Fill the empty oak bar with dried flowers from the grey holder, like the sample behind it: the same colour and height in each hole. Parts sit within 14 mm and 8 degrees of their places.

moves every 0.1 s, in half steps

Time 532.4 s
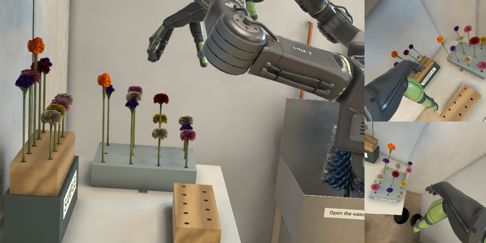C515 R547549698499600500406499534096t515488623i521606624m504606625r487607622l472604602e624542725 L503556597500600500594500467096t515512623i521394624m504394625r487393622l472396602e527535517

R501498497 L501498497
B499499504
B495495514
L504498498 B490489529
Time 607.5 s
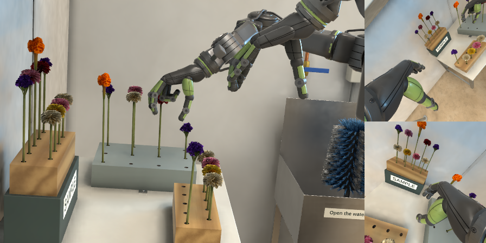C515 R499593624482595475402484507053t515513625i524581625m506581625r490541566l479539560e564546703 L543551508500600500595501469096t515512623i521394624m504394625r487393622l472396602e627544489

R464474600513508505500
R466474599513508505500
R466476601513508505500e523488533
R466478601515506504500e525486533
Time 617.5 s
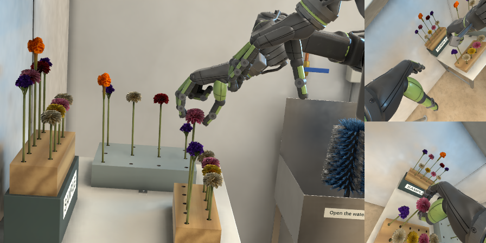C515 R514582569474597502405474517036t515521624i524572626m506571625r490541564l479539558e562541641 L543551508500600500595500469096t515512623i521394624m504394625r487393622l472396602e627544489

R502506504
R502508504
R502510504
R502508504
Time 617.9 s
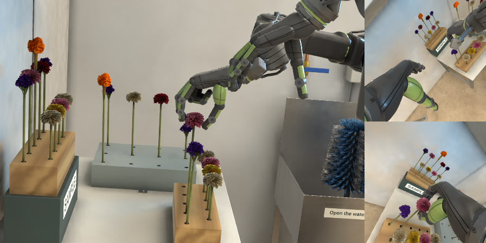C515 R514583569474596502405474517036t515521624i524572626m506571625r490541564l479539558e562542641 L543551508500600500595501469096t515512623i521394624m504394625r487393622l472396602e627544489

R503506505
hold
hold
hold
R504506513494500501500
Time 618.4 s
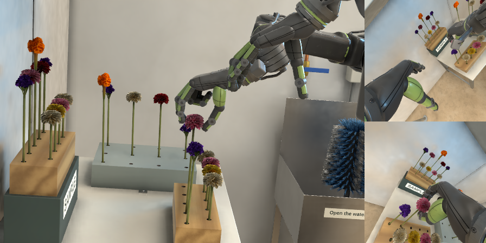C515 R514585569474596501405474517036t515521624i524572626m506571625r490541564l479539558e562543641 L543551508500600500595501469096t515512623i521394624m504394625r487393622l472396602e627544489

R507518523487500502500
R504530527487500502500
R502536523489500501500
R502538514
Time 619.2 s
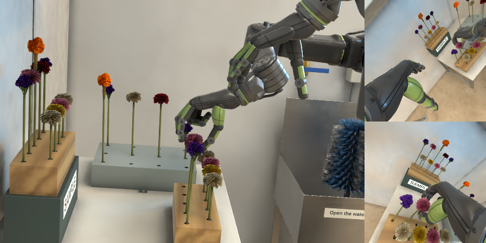C515 R515597574472596492405474519036t515521624i524572626m506571625r490541564l479539558e558550650 L543551508500600500595501469096t515512623i521394624m504394625r487393622l472396602e627544489

Rt500499500i500501500m500501500
Rt500496500i500504500m500504500
Rt500494500i500506500m500506500
Ri500506500m500506500r500500501l500500501
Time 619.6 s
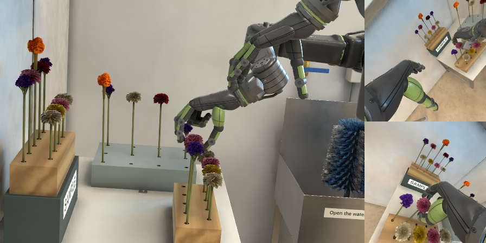C515 R515597574472596492405474519044t515517624i524576626m506575625r490541564l479539558e558550650 L543551508500600500595501469096t515512623i521394624m504394625r487393622l472396602e627544489

hold
R502498504r500500502l500500501
R502494504t500498501i500502500m500502501
R507476505
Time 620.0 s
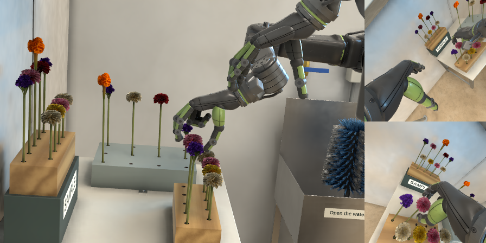C515 R515597574473596492405474519052t515513625i524580626m506580625r490540566l479539559e558550650 L543551508500600500595501469096t515512623i521394624m504394625r487393622l472396602e627544489

R514456506t500499500
R516444510497502499500m500501500
R512442516496504497500t500507500i500494500m500493500
R502450532495508498500t500512500i500488500m500487500
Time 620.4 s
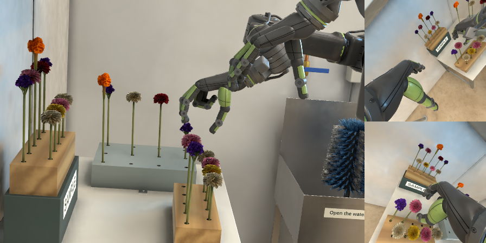C515 R517585576473596490405476522045t515517625i524577626m506576626r490541566l479539559e559544652 L543551508499600500595501469096t515512623i521394624m504394625r487393622l472396602e627544489

R491464551492510497500t500512500i500488500m500487500
R478476575489512496500t500511500i500492500m500494500e491502564
R472486594487514495500t500504500i500493500m500495500e492510584
R467492602488514497500t500504500e497510590
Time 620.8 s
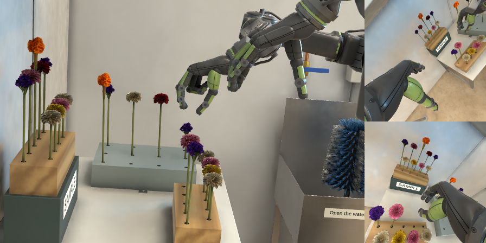C515 R512581593474595485408481533022t515528625i524565626m506565626r490541566l479539559e557543667 L543551508500600500595500469096t515512623i521394624m504394625r487393622l472396602e627544489

R465494603488512497500t500501499i500498499m500497499r500500499
R465498603489512496500t500502500i500499500r499500500
R465500603490512498500
R465502603489512501500
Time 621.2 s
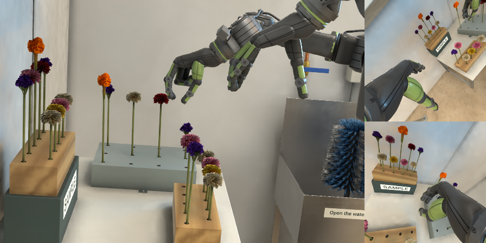C515 R505581613475595480410485541019t515530625i524564626m506563625r490540566l479539559e559545687 L543551508499600500595501469096t515512623i521394624m504394625r487393622l472396602e627544489

R464502604488510499500
R464504604490510498500
R464506604491512500500
R464508604489512501500
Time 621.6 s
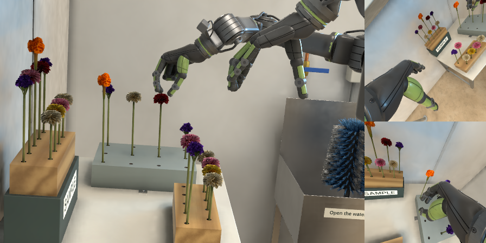C515 R495582638473593474414489551018t515530625i524563626m506563625r490540566l479539559e564548704 L543551508499600500595501469096t515512623i521394624m504394625r487393622l472396602e627544489

R463508602489512501500
R463510602489512501500
R463512602489510501500
R465518601489510501500
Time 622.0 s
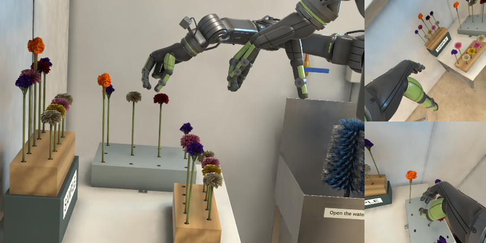C515 R486585660471590468419494558018t515530625i524563626m506563625r490540566l479539559e572552716 L543551508500600500595501469096t515512623i521394624m504394625r487393622l472396602e627544489

R466522599489512501500
R465530597489512501500
R463536593490512503500
R460546588490512503500
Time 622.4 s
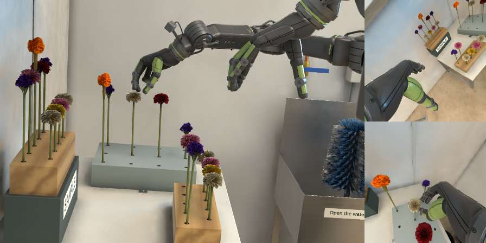C515 R478593680467587464424499565018t515530625i524563626m506563625r490540566l479539559e577556723 L543551508500600500595501469096t515512623i521394624m504394625r487393622l472396602e627544489

R458554578490512503500
R456558566495514503500
R456556552499512503500
R462546536501510502500
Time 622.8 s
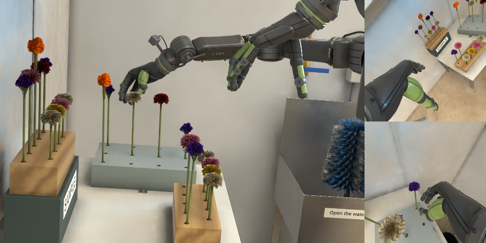C515 R467606694463585464430501572018t515530625i524563626m506563625r490540566l479539559e576561721 L543551508500600500595500469096t515512623i521394624m504394625r487393622l472396602e627544489

R474534524502508499500
R484520512
R490510507501502502500
R496504506
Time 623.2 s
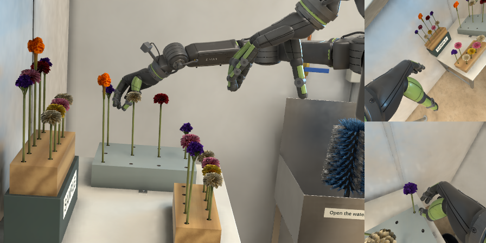C515 R463610697462586465432500574018t515530625i524563626m506563625r490540566l479539559e573563717 L543551508500600500595500469096t515512623i521394624m504394625r487393622l472396602e627544489

R499502503500502500500
hold
hold
hold
hold
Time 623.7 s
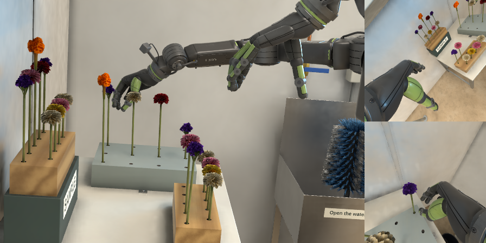C515 R463611698462586465433500574018t515530625i524563626m506563625r490540566l479539559e572564717 L543551508500600500595500469096t515512623i521394624m504394625r487393622l472396602e627544489

hold
R502496499
R503496496
hold
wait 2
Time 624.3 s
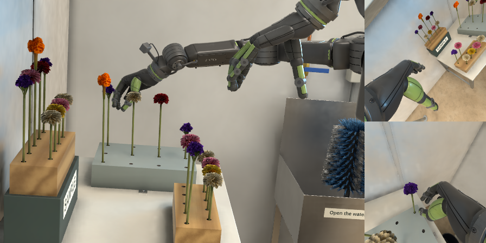C515 R463610697462586465433500574018t515530625i524563626m506563625r490540566l479539559e572564716 L543551508500600500595500469096t515512623i521394624m504394625r487393622l472396602e627544489

R492498493
R481498483
R476498478501500497500
R477500480t500501499i500498499
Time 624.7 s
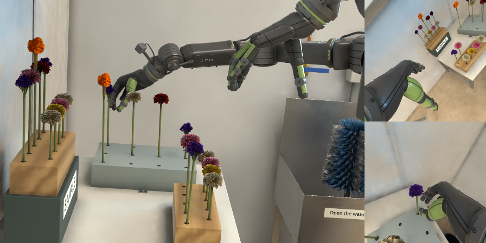C515 R459611694463586465433501574018t515530625i524563626m506563625r490540566l479539559e569564711 L543551508500600500595500469096t515512623i521394624m504394625r487393622l472396602e627544489

R480498481t501506499i500496499m500499500r500500499
R485498483t500502500i500498500m500498501r501500500
R490496489t500503500i500499500m500499500
R495498494t500499500i500501500m500499500
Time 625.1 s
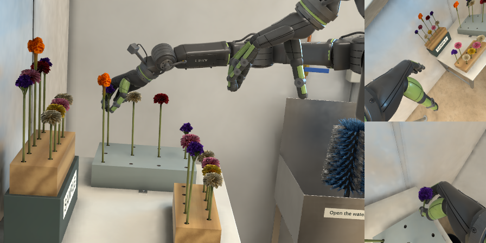C515 R455611691463586465433501574013t515533624i524561625m506562625r490540566l479539559e565564705 L543551508500600500595500469096t515512623i521394624m504394625r487393622l472396602e627544489

Rt500499500
hold
Rt500504500i500496500m500495500
hold
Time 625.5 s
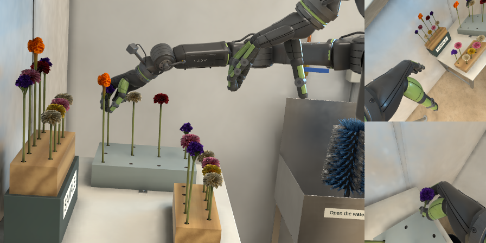C515 R455611690463586466433501574009t515535624i524559625m506559625r491540566l479539559e565564704 L543551508500600500595500469096t515512623i521394624m504394625r487393622l472396602e627544489

Rt500504500i500495500m500495500
Rt500504500i500495500m500495500
Ri500495500m500495500
Rt500504500i500495500m500497500
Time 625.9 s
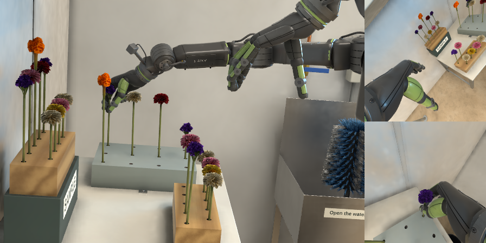C515 R455611690463586466433501574001t515538625i524553625m506554626r491540566l479539559e565564704 L543551508500600500595500469096t515512623i521394624m504394625r487393622l472396602e627544489

Rt500503499i499499500m500498499
Rt500507497i499499498m500497497r499500497l500501498
Rl501500497
Rt500507498i500498499m500495498r500500497l501500497
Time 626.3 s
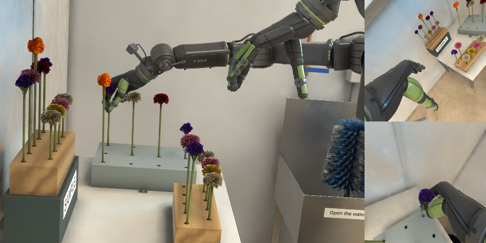C515 R455611690463586466433501574000t516540624i523552624m506555625r490540563l479539557e565564704 L543551508500600500595500469096t515512623i521394624m504394625r487393622l472396602e627544489

Rr500500497l501500498
Rm499494498l500500498
Rr500500497l500500498
R503492501t500505498m500495498l500501498
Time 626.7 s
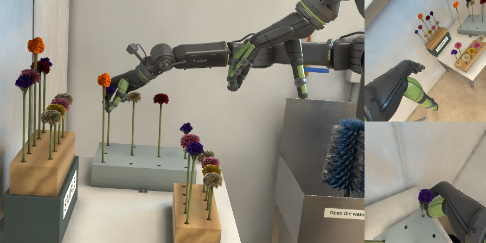C515 R455611690463586466433501574000t516540624i523551624m506554625r490540560l479540554e565564704 L543551508500600500595500469096t515512623i521394624m504394625r487393622l472396602e627544489

R503474501t499504499i500500501m500496499r500501498
R502452499t499503499m500497499r500502500l500501500
R502436499t499503499r500501501l500500501
R504430500t499503499r500500502l500500502
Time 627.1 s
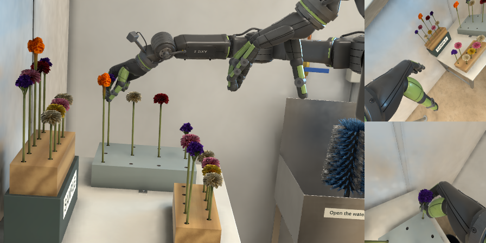C515 R455601690463586466433501574000t516539624i523551625m506554626r490542560l478540554e565560705 L543551508500600500595500469096t515512623i521394624m504394625r487393622l472396602e627544489

R506432495t499502499i500501500r500499502
R506438486m500498499r500499502l501499502
R513452467503502501500
R520466446r500500501
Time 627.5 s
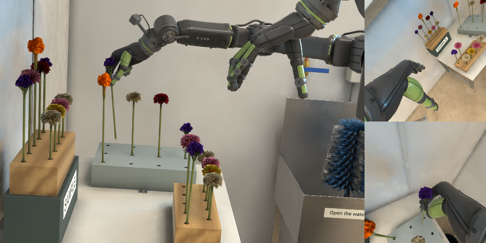C515 R457589685463587467434500575000t516539624i524552625m506554626r490540562l479539556e565555706 L543551508500600500595500469096t515512623i521394624m504394625r487393622l472396602e627544489

R530478423501500502500r500500501l500500501
R538486408501498502500e500488496
R549492403502500504500r500500501l500500501
R557496406
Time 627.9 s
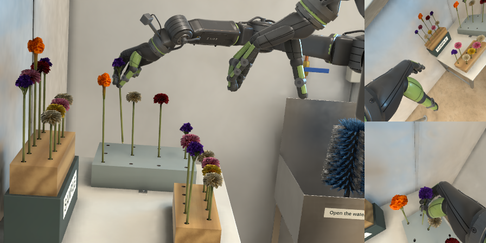C515 R465587665460586468434497575000t516539624i524552625m506554626r490540563l479539557e565552705 L543551508500600500595500469096t515512623i521394624m504394625r487393622l472396602e627544489

R564502411
R569502418501498502500
R575504421
R578504422502500499500
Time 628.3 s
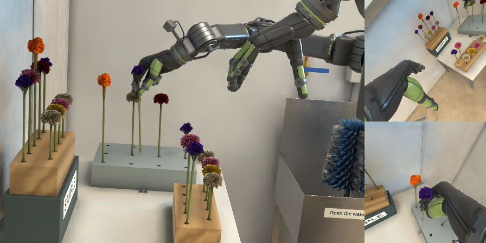C515 R481587647459586468434496575000t516539624i524552625m506554626r490540564l479539557e564552704 L543551508500600500595500469096t515512623i521394624m504394625r487393622l472396602e627544489

R578504422502500499500
R578504422501500502500
R579506424
R580506426502498499500
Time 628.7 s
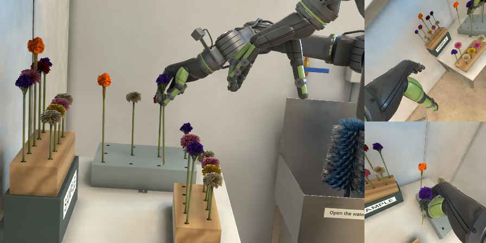C515 R498589630458585469434494575000t516539624i524552625m506554626r490540564l479539557e562552698 L543551508500600500595500469096t515512623i521394624m504394625r487393622l472396602e627544489

R577506430502498499500
R572506437
R556508451500500500500
R540510467e492492464
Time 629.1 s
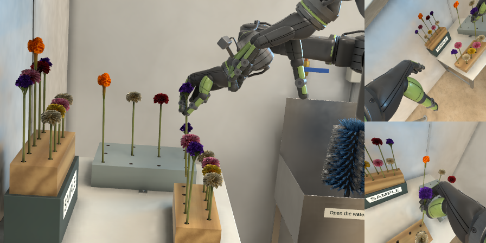C515 R511591617458586470434493574000t516539624i524552625m506554626r490540564l479539557e558553689 L543551508500600500595501469096t515512623i521394624m504394625r487393622l472396602e627544489

R523512482e496484482
R509512496e498492492
R504508503e500496500
R502504504
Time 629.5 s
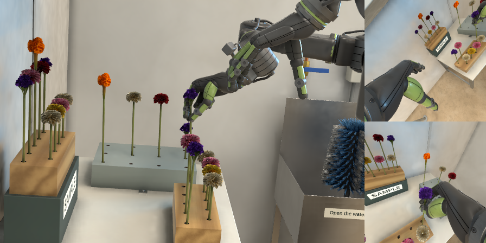C515 R513593615458586470434494574000t516539624i524552625m506554626r490540564l479539557e558551686 L543551508500600500595500469096t515512623i521394624m504394625r487393622l472396602e627544489

R499500503
hold
hold
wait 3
R503498505
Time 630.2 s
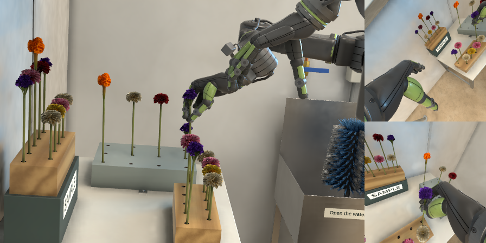C515 R513594615458586470433494574000t516539624i524552625m506554626r490540564l479539557e558551686 L543551508500600500595501469096t515512623i521394624m504394625r487393622l472396602e627544489

hold
hold
hold
R491500504
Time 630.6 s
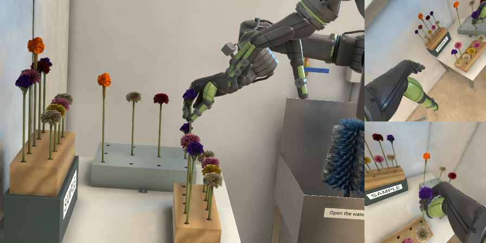C515 R513594616458586470433494574000t516539624i524552625m506554626r490540564l479539557e558551686 L543551508500600500595501469096t515512623i521394624m504394625r487393622l472396602e627544489

R483502506
R484502508
R490500507
R497502504
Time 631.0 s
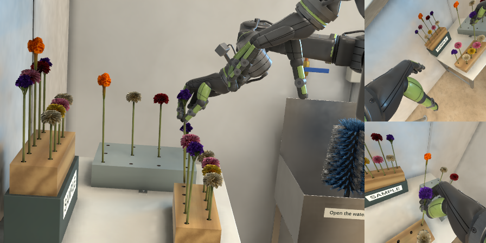C515 R509595617458586470433494574000t516539624i524552625m506554626r490540564l479539557e558551687 L543551508500600500595500469096t515512623i521394624m504394625r487393622l472396602e627544489

R501506502
R501510502
R502510504
R504508503
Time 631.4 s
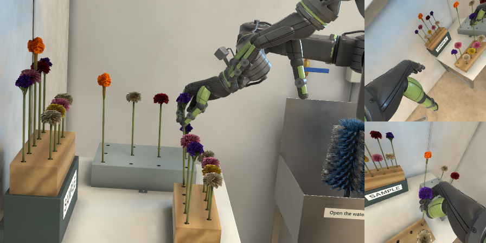C515 R509597617458586470433494574000t516539624i524552625m506554626r490540564l479539557e558552687 L543551508500600500595501469096t515512623i521394624m504394625r487393622l472396602e627544489

R504504503t500501500
R503502501
hold
hold
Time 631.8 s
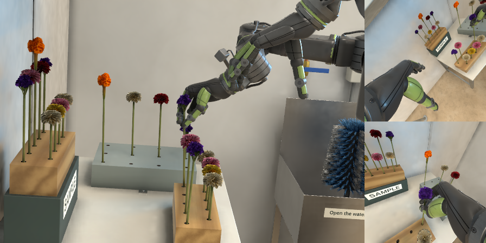C515 R510598616458586470433494574000t516538624i524552625m506554626r490540564l479539557e558553687 L543551508500600500595501469096t515512623i521394624m504394625r487393622l472396602e627544489

hold
R510506502501500506500
R519518502501500511500
R521530501501500511500
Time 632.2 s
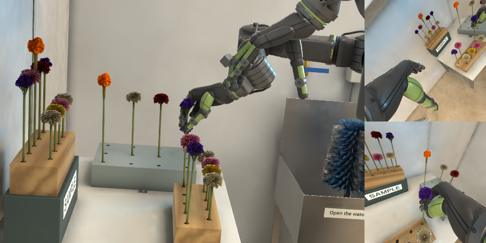C515 R512601616454584470434490574000t516538624i524552625m506554625r490540564l479539557e558554686 L543551508500600500595501469096t515512623i521394624m504394625r487393622l472396602e627544489

R516538501500500509500e498514492
R512538501e498502486
R505534502501500502500e498502486
R501526502
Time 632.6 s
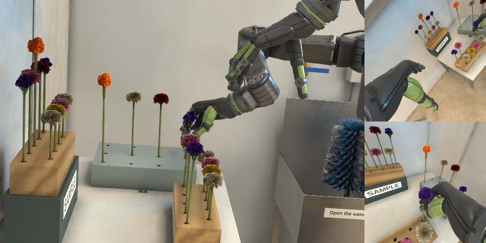C515 R513609616451582471434487574000t516538624i524552625m506554625r490540564l479539557e558556684 L543551508499600500595501469096t515512623i521394624m504394625r487393622l472396602e627544489

R502520504
Rt500501500m500499500
R502500504t500499500i500501500m500501500
Rt500497500i500504500m500503500
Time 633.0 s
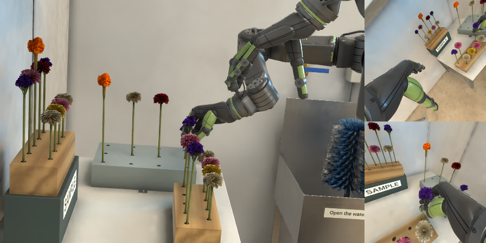C515 R513611616451582471434487574000t516538625i523552625m506554626r490540564l479539557e557557684 L543551508500600500595500469096t515512623i521394624m504394625r487393622l472396602e627544489

Rt500494500i500506500m500505500
Ri500508500m500507500r500500501l500500501
Rt499497500m500505500r500500502
Rl500500502
